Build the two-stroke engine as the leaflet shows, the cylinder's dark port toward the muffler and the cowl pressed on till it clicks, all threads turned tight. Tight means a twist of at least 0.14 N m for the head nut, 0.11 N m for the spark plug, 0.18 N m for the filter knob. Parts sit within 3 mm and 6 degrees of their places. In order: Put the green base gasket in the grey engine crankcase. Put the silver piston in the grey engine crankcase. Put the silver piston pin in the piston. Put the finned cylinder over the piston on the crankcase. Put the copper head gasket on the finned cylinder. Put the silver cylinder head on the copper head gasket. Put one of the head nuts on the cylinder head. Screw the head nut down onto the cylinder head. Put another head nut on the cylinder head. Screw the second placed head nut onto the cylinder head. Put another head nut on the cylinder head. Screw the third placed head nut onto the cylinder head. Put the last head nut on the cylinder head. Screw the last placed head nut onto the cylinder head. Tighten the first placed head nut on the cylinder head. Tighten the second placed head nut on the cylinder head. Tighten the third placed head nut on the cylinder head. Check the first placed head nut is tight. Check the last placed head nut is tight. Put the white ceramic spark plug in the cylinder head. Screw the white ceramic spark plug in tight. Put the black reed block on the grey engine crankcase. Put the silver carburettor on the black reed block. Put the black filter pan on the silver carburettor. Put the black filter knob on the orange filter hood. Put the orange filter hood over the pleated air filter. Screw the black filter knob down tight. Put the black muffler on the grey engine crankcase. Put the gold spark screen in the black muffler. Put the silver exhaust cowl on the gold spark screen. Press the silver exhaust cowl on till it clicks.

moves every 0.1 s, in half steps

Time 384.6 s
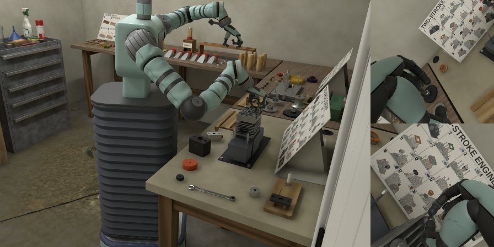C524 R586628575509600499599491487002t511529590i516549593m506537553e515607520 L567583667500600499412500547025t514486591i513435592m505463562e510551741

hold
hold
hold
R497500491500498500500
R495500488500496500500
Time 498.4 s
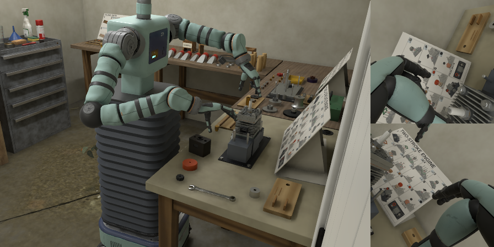C524 R540623524550586502586450504081t513490603i518589604m503589605e430612514 L572606564507600507435499576060t513510603i513412604m505463562e561573654

B496518428
B496519425
B496519422
L501496504 B496520420
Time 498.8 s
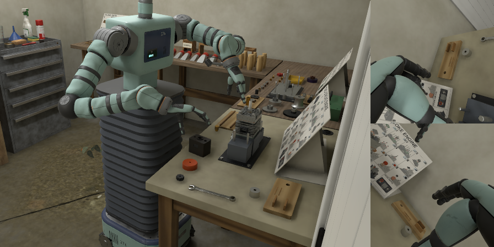C524 R515623516549586490585450484081t513490603i518589604m503589605e406612531 L555605547508600505454499589060t513510603i513412604m505463562e565573638

B496520419
B496520418
B495521418
B495521419
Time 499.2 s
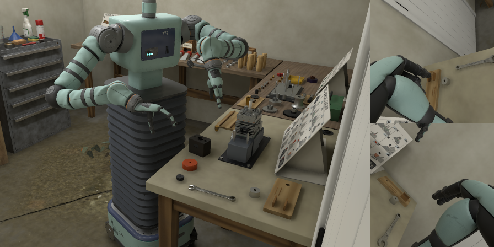C524 R486624514545586478578450463081t513490603i518589604m503589605e385612557 L533605534509600503478499598060t513510603i513412604m505463562e566573620

B496520421
B496519422
B496518424
B496518429
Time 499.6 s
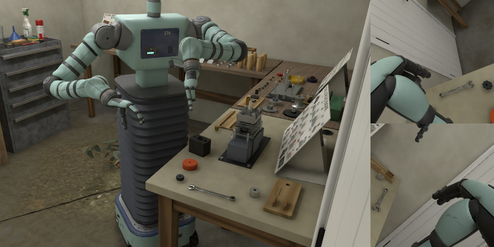C524 R460623520539586468567450445081t513490603i518589604m503589605e372612586 L511605528510600501502499600060t513510603i513412604m505463562e563573603

B496517432
B497516436
B497514441
B497513446
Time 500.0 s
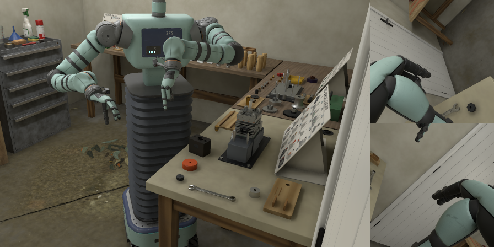C524 R441623528532586461555450433081t513490603i518589604m503589605e366612611 L492605527510600499521499598060t513510603i513412604m505463562e557573590

B497512452
B497510459
B498509465
B498507471
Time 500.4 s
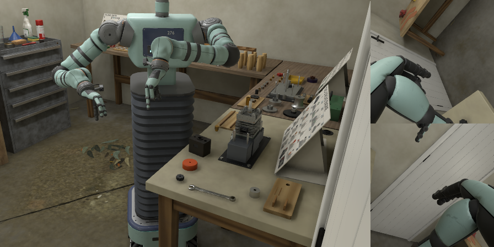C524 R429623536527586457546450427081t513490603i518589604m503589605e365612628 L480605528510600497533499594060t513510603i513412604m505463562e552573582

B498505478
B499504486
B500502493
hold
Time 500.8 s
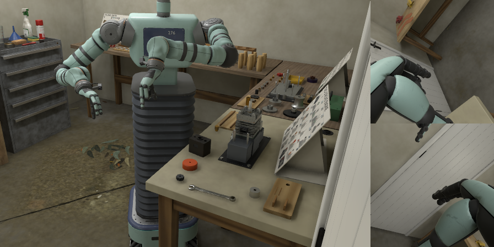C524 R426623538525586456544450425081t513490603i518589604m503589605e366612635 L476605529509600497537499593060t513510603i513412604m505463562e549573579

hold
hold
hold
hold
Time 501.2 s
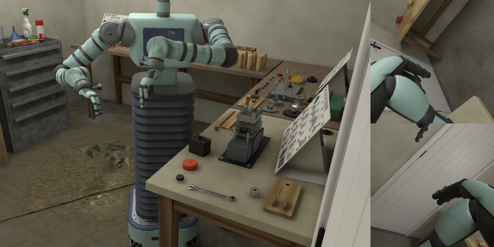C524 R426623538525586457544450425081t513490603i518589604m503589605e366612635 L476605529509600497536499593060t513510603i513412604m505463562e549573579

hold
hold
R502498501 L501498502
R501508502e489498495 L501510502e499514498
R501526502e480502492 L502526501e500532494
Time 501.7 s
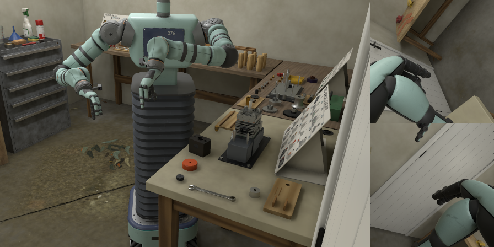C524 R426624538525586456544450425081t513490603i518589604m503589605e365612634 L476607529509600497536499593060t513510603i513412604m505463562e549574579

R502540501e480514490 L502540501e500548492
R502548501502500501500e484522491 L502548501502500501500e501552490
R502548501e488526492 L502548501e503552490
R501540502e489528495 L503540503e504546489
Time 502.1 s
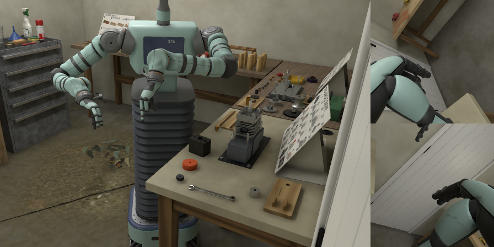C524 R426636538525587458544451425081t513490603i518589604m503589605e361617633 L476618528509600498536498593060t513510603i513412604m505463562e550585577

R501536504e489528495 L503536505e504544489
R503534505e490528493 L501536504e502542486
R501530502498500499500e490526491 L501530502e502538486
R502520501e488520490 L501520502498500499500e503532484
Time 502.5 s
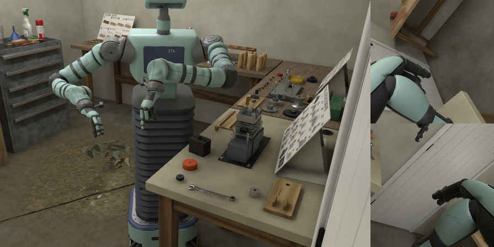C524 R426644538525587457544450425081t513490603i518589604m503589605e359623632 L476626528509600498536499593060t513510603i513412604m505463562e551595574

R501504502e490506491 L501504504e502514488
Re495498494 Le501500496
hold
L503498505
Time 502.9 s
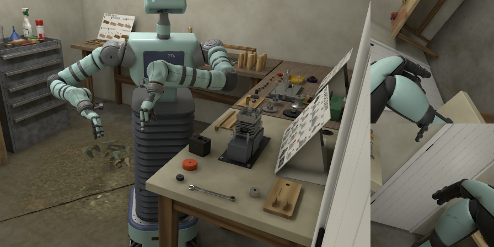C524 R426645538525587457544450425081t513490603i518589604m503589605e357624631 L476627528509600497536499593060t513510603i513412604m505463562e552596573

hold
hold
hold
hold
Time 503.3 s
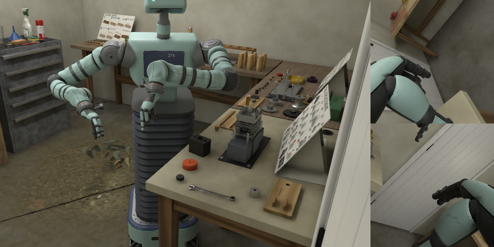C524 R426645538525587457544450425081t513490603i518589604m503589605e358624631 L476627528510600497536499593060t513510603i513412604m505463562e552596573

hold
L537490517499496502500t500492501i499504501
L572482532499492502500t500489498i499509499
L590480540500492500500t500486492i500512493
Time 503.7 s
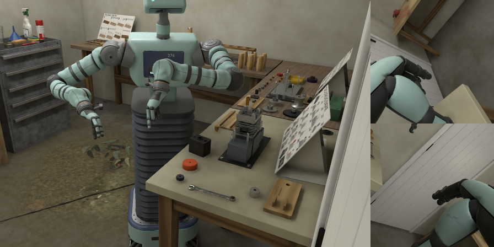C524 R425645538526586457544450425081t513490603i518589604m503589605e358624631 L483626532509600497534500594052t513504604i512417606m505463562e559595574

L600478543502490501500t500487487i500511489
L602476544502490501500t500490488i500509487
L602476544502490501500t500495496i500506495
L602478544502488501500t500497499m500500499
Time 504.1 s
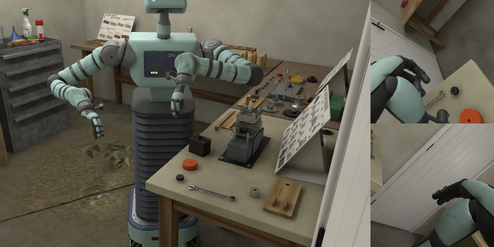C524 R426645538526587457544450425081t513490603i518589604m503589605e357624631 L505621541507600497527501596031t513490592i513431593m505463562e580592582

L602476544502488501500t500499499i500500498m500501500
L602476544502490501500t500497498i500502498e580480566
L602478544502490499500m500500501e579480576
R502496501 L604478544502488499500e576472588
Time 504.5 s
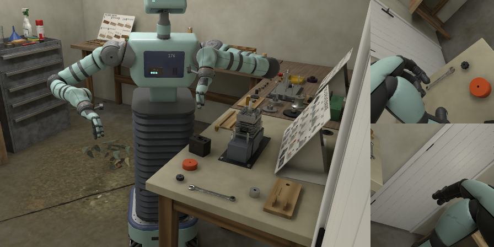C524 R426645538526587457544450425081t513490603i518589604m503589605e357624631 L527617550507600498519501598027t513488591i513433592m505464562e599587597

L604476544502488501500t500494499i501506498m500500499e568468598
L601476546502490501500t500499500i500502500m501500500
L594478541502490501500t500497500i500504499m500500499
L557484526t500502500i500498500m500500501
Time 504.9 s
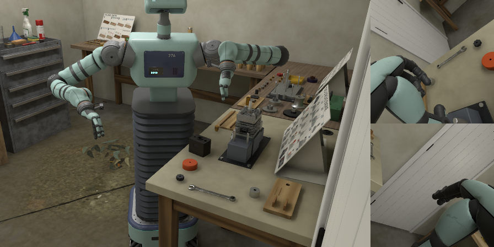C524 R426645538526586457544450425081t513490603i518589604m503589605e357624631 L549612559506600499511500599022t513485590i513436591m505464562e613578621

L520492510i500498500
hold
hold
L499498502
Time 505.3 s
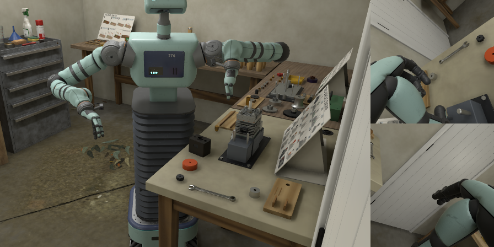C524 R426645538525587457544450425081t513490603i518589604m503589605e358624631 L551611560506600500511500599024t513486590i513435591m505464563e614577624

Lm500500499
L501498504
L501498504
hold
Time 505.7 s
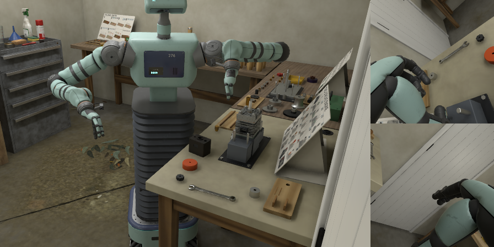C524 R426645538525587457544450425081t513490603i518589604m503589605e358624631 L552612561506600500511500599025t513486590i513435591m505464562e614577624

L499498502
hold
hold
Le498514493
Le499534489
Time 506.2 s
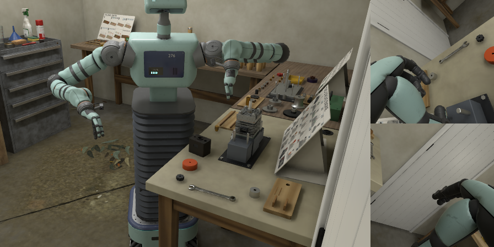C524 R426645538525587457544450425081t513490603i518589604m503589605e358624631 L551612560506600500511500599025t513486590i513435591m505464562e614578624

Le496550484
Le495560482
Le491554481
hold
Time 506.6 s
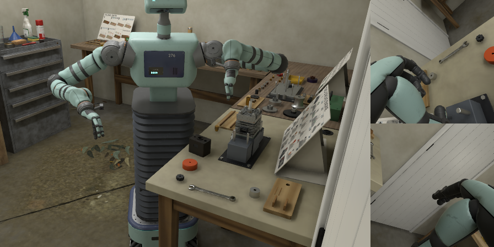C524 R426645538525587457544450425081t513490603i518589604m503589605e358624631 L551612560506600500511500599025t513486590i513435591m505464562e613589621

hold
hold
L534494519500496500500
L571492534500492500500e527478590
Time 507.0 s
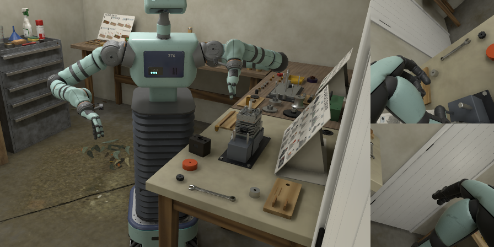C524 R426645538526587457544450425081t513490603i518589604m503589605e358624631 L557611563506600500508500600025t513486590i513435591m505464562e614588625

L589492544500490500500e528478615
L597492546499490502500e516500613
L597492546500490500500e507546594
L599492545500490500500
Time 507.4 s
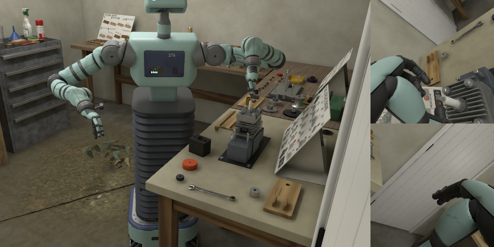C524 R426645538525586457544450425081t513490603i518589604m503589605e358624631 L577610572504600499501501600025t513486590i513435591m505464562e618591648

L604492544500488500500
L603492546502488499500
L600492549502488499500e485546548
L600492549502488499500e484542537
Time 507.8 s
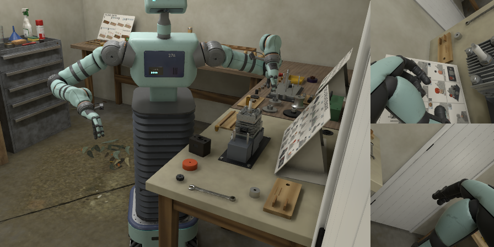C524 R426645538525587457544450425081t513490603i518589604m503589605e358624631 L600608582503600499493501600025t513486590i513435591m505464562e615605662

L599492547502488499500
L599492545500488500500
R499498502 L601492546500490500500
L601492547502490499500e493510515
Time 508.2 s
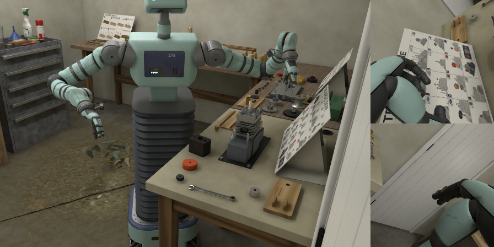C524 R426645538525587457544450425081t513490603i518589604m503589605e358624631 L623607592502600499485501599025t513486590i513435591m505464562e612611669

L601492547502488499500e496508505
L599492547500488500500e498504499
L599492547500488500500e502498494
L599492547500488500500e505492489
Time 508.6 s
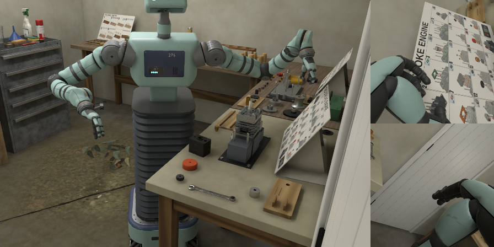C524 R426645538525587457544450425081t513490603i518589604m503589605e358624631 L645605602501600500477501597025t513486590i513435591m505464562e612611670

L599494547500488500500e509488484
L599496545501488498500e511484478
L597502544501488498500e511484472
L593514545500488500500e509486471
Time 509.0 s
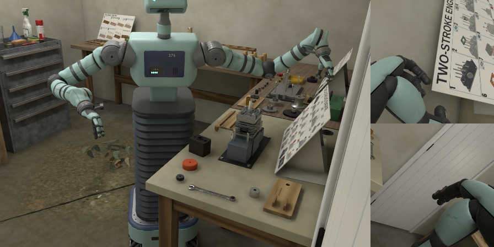C524 R426645538525587457544450425081t513490603i518589604m503589605e358624631 L667606612500600499469501595025t513486590i513435591m505464562e614608665

L571550534e500514473
L547582523501494498500
L533600516
L524606511502496499500
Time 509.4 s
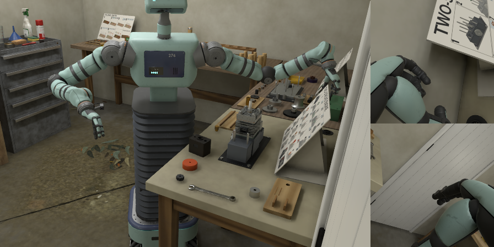C524 R426645538525587457544450425081t513490603i518589604m503589605e358624631 L678624617500600499465501594025t513486590i513435591m505464562e613614661

L520606510
L518606510501498498500
L518606510e482540482
L518606510501498498500e486530479
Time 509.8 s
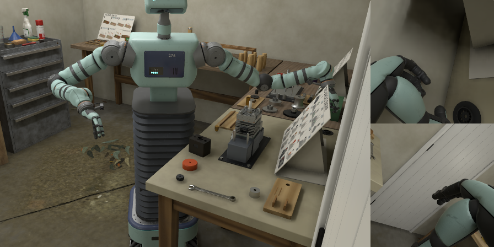C524 R426645538525587457544450425081t513490603i518589604m503589605e358624631 L683648619500600500464500593025t513486590i513435591m505464562e609623658

L517600507500496500500
L515588507
L509570505
L504550501
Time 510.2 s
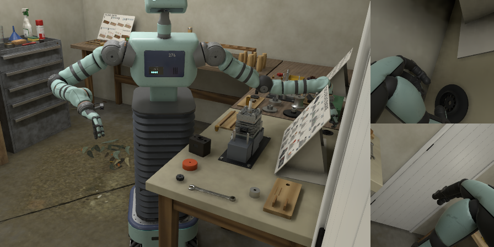C524 R426645538525587457544450425081t513490603i518589604m503589605e358624631 L686666620500600500462500593025t513486590i513435591m505464562e609624655

L498526499
L498506501
L498498501
hold
hold
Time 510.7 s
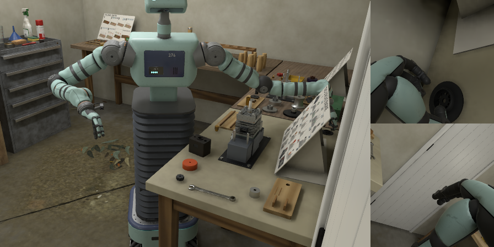C524 R426645538525587457544450425081t513490603i518589604m503589605e358624631 L686668620500600500462500593025t513486590i513435591m505464562e608624654

hold
L498496499
L497496497
hold
L498494501
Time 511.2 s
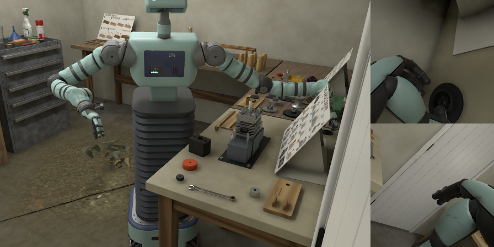C524 R426645538525587457544450425081t513490603i518589604m503589605e358624631 L686668620500600500462500593025t513486590i513435591m505464562e608625654

hold
hold
L497516503
L497532503
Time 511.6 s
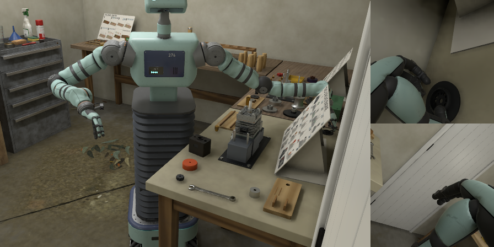C524 R426645538525587457544450425081t513490603i518589604m503589605e358624631 L685671620500600500462500593025t513486590i513435591m505464562e608625654

L499522504
hold
hold
L498496501
Lt500498500i500503500
